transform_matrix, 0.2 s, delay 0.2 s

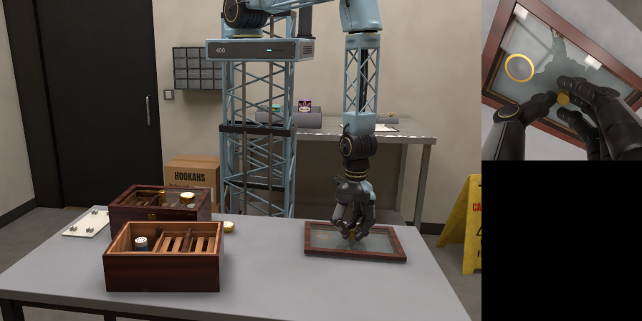R 383 466 842, -1 0 -100, -65 76 1, 18, tips 0 -19 175, 30 0 174, 0 22 178, -30 2 174. Base. Camera 1521 530 1394, -90 -34 -28, -35 94 0
matrix: -0.756 -0.654 -0.005 0.383 -0.654 0.756 0.004 0.466 0.002 0.006 -1.000 0.842; gripper: 0.018; thumb: 0.000 -0.019 0.175; index: 0.030 0.000 0.174; middle: 0.000 0.022 0.178; ring: -0.030 0.002 0.174
base: 0.000 0.000 0.000

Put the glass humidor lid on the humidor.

matrix: -0.756 -0.654 -0.004 0.383 -0.654 0.756 0.001 0.466 0.002 0.004 -1.000 0.851; gripper: 0.003; thumb: 0.000 -0.004 0.169; middle: 0.000 0.008 0.174; ring: -0.030 0.001 0.173
